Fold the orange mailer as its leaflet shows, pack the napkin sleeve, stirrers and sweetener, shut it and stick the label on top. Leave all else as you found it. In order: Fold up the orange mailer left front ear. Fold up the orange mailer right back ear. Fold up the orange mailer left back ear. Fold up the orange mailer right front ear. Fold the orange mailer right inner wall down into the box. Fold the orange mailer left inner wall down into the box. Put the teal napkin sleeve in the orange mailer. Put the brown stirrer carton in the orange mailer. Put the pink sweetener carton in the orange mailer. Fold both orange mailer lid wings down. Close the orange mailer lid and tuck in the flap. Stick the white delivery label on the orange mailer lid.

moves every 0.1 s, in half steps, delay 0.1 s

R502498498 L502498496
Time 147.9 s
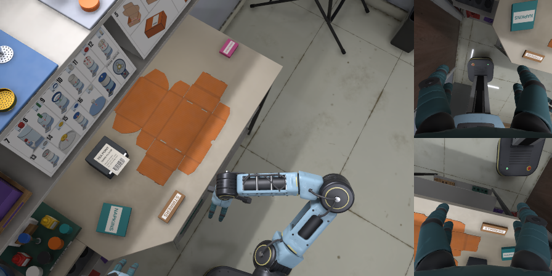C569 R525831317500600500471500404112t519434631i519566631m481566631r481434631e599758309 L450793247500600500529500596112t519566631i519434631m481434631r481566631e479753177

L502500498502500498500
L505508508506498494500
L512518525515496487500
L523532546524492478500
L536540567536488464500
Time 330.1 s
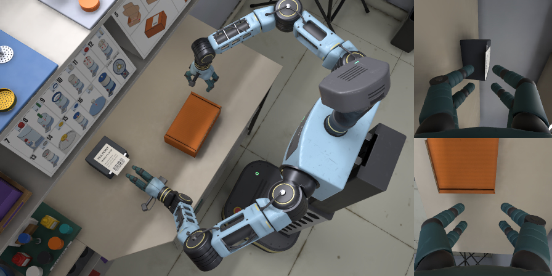C569 R507835435500600500411500545061t518461631i519538631m481538631r481462631e577760459 L445852344418517555485402509030t519523631i519477631m481477631r481523631e509781272

L485500509500502500500t500496500i500505500m500505500r500495500
L471502518500504500500
L460504527t500496500i500505500m500505500r500495500
L460504529t500496500i500505500m500505500r500495500
L462504530t500496500i500505500m500505500r500495500
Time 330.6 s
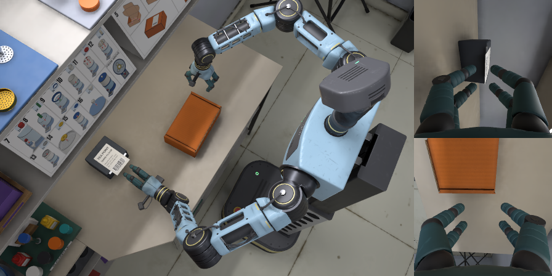C569 R507835435500600500411500545061t518461631i519538631m481538631r481462631e577760459 L441853346419517556486401509022t519520631i519481631m481481631r481519631e508782275

L466502528t500496500i500505500m500505500r500495500
L475500520t500496500i500505500m500505500r500495500
Lt500496500i500505500m500505500r500495500
Lt500496500i500505500m500505500r500495500
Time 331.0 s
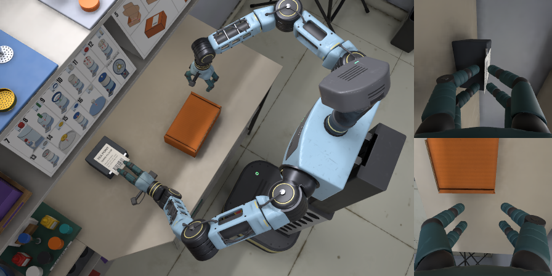C569 R507836435500600500411500545061t518461631i519538631m481538631r481462631e577760459 L435854350419517556486401509011t519515631i519487631m481487631r481513631e507784280

Lt500496500i500505500m500505500r500495500
Lt500496500i500505500m500505500r500500499
Lt500496500i500505500m500505500r500501499
Lt500499499i500503498m500503498r500495498
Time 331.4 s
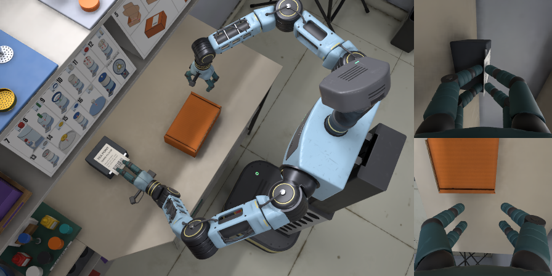C569 R507835435500600500411500545061t518461631i519538631m481538631r481462631e577760459 L434854351419517556485402509001t519510631i519493631m481493631r481510631e507784280

R502500500 Lt500495497i500508495m500508495r500488495
Lt500490495i500513492m500514492r500482492
Li500514492m500514492r500482492
Li500513493m500513493
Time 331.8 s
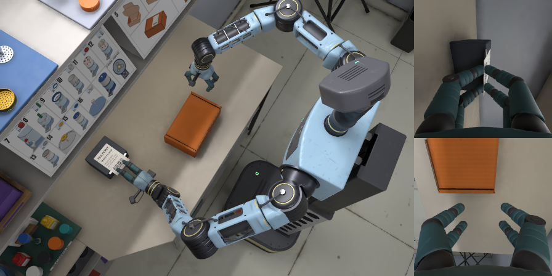C569 R507836435500600500411500545061t518461631i519538631m481538631r481462631e577760459 L434853351419517556486401509000t519508630i519496629m481496630r481508630e507784280

hold
Rt500506500i500494500m500494500r500506500 L504498498
Rt500512500i500488500m500488500r500512500 L508488497
Rt500512500i500488500m500488500r500512500 L515474491
Rt500512500i500488500m500488500r500512500 L525446484e501462460
Rt500512500i500488500m500488500r500512500 L540420477e506448440
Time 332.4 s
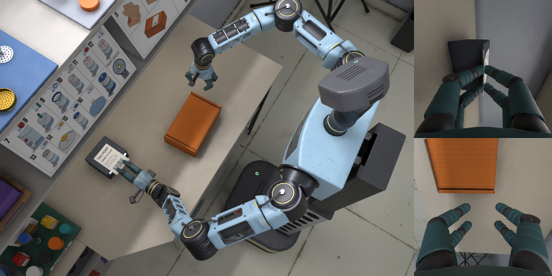C569 R506836435500600500411501545039t518473631i519528631m481528631r481472631e577760459 L434852351419518556485402510000t519508630i519496629m481496630r481507630e507783279

Rt500512500i500488500m500487500r500512500 L553402484e513440431
Rm500491500r500509500 L568404499500500500500e516448437
Rt500506498i500491497m500490497r500509497 L586424526498498498500
Rt500503500i500495500m500496500r500504500 L603448551498496496500
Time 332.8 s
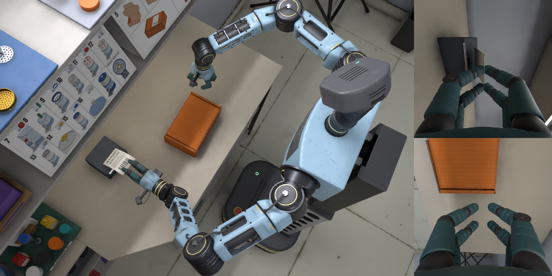C569 R507835434500600500411500545013t518486631i519515631m481515631r481485631e577760459 L443838348419518556485402510000t519508630i519496629m481496630r481507630e509775269

Rt500505498i500491497m500491497r500508497 L616468570496496494500
Rt500512495i500482492m500482492r500518492 L621480578496496494500e483514537
Rt500502500i500497499m500496499r500503499 L623486582494494494500
Rt500505498i500492496m500491496r500509496 L621490582494494494500
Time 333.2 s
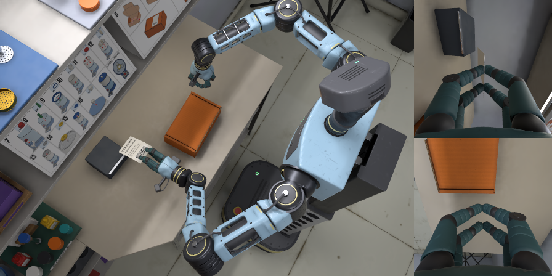C569 R507836435500600500411500545000t518493628i519505628m481505628r481494628e577760459 L459833359418522553481402511000t519508630i519496629m481496630r481507630e509774268

Rt500496502i500504502m500503502r500497502 L621490582495494492500
Ri500506503m500506502r500495503 L621492582495494492500e482542589
L621490582495496492500e485542599
L623490582494496494500
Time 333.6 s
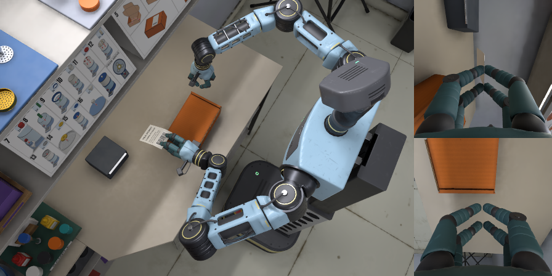C569 R507836435500600500411500545003t518489630i519509630m481509630r481490630e577760459 L477832372417527549477404513000t519508630i519496629m481496630r481507630e505779279

L623490582496496494500i500512494m500514492r500483491e513570601
L621490582496494494500e534590592
L615494580496494494500e557606584
L607500579496494494500e573608577
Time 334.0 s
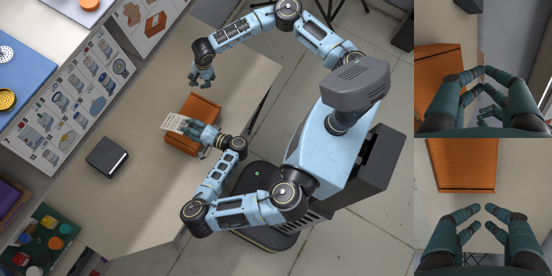C569 R507836435500600500411500545006t518489631i519511631m481511631r481488631e577760459 L496831386417531546473405515000t519508630i519496629m481496630r481507630e505789295

L589512576e582600568
L569522571e580584556
L545520549500500498500e560556536
hold
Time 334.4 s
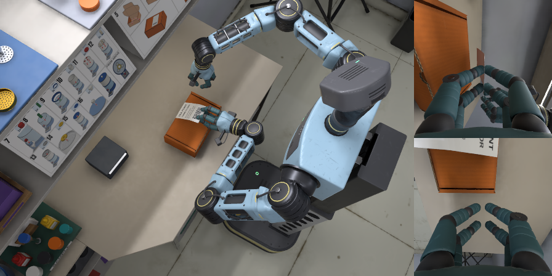C569 R507836435500600500411500545006t518489631i519511631m481511631r481488631e577760459 L509833399417534544470406516000t519508630i519496629m481496630r481507630e517805307

L509506509
hold
hold
hold
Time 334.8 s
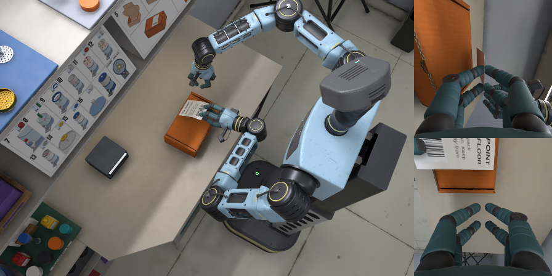C569 R507836435500600500411500545006t518489631i519511631m481511631r481488631e577760459 L511834401417534544470406516000t519508630i519496629m481496630r481507630e521809309

hold
Li500511495m500514493r500482490
L500498498
L498500496
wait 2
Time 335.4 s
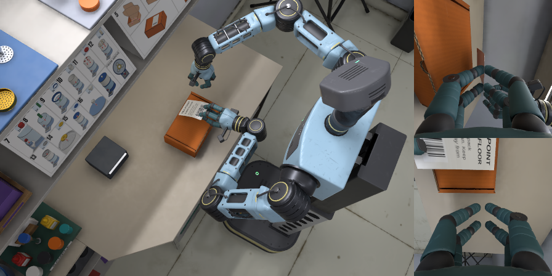C569 R507836435500600500411500545006t518489631i519511631m481511631r481488631e577760459 L510834401417534544470406516000t519508630i519496630m481495630r481507630e521809309

hold
hold
L502510498e510510497
R498500494 L500524500500498500500e523518491
R484502467 L500534500
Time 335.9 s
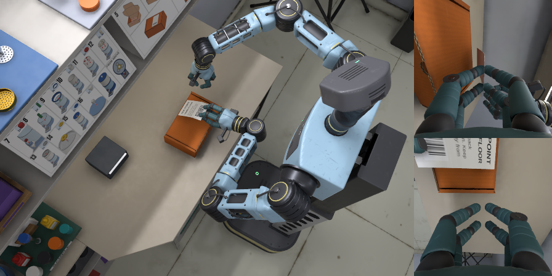C569 R507836435500600500411500545006t518489631i519511631m481511631r481488631e577760459 L510834401417534544470406516000t519508630i519496630m481495630r481507630e521809309

R466506436 L502538498
R452508411 L500540498
R445510400e433512427 L500538498500498500500
R445512398e435512421 L500528498
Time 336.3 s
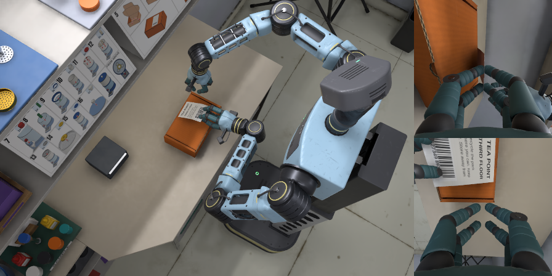C569 R503837428500600500411501545006t518489631i519511631m481511631r481488631e572762454 L510840401417534543470406515000t519508630i519496630m481495630r481507630e525812308

R448518404 L502516498
R463534427
R475550450
R490560473
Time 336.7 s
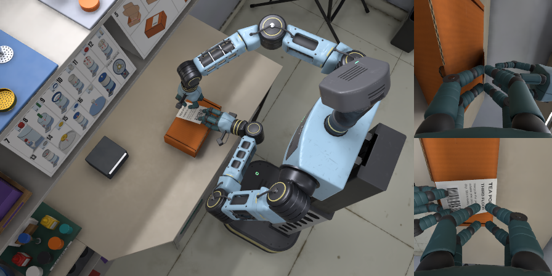C569 R495839413501600500411501545006t518489631i519511631m481511631r481488631e563764442 L510844401416534543469406515000t519508630i519496630m481495630r481507630e526813308

R497558488
R500548496
R502538498 Lt500493497r500481489
hold
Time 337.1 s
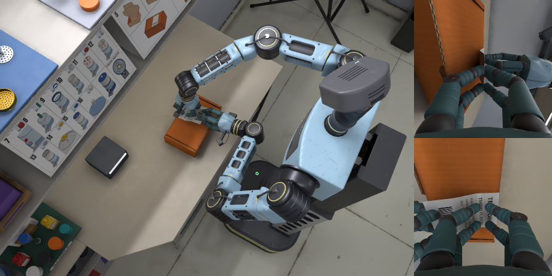C569 R493849409501600500411501545006t518489631i519511631m481511631r481488631e561770437 L510844401416534543469406515000t519508630i519496630m481495630r481507630e526813308

R504518498
Ri500502501m500500501
Ri500503501
Rt500501500i500499500m500498500r500504499
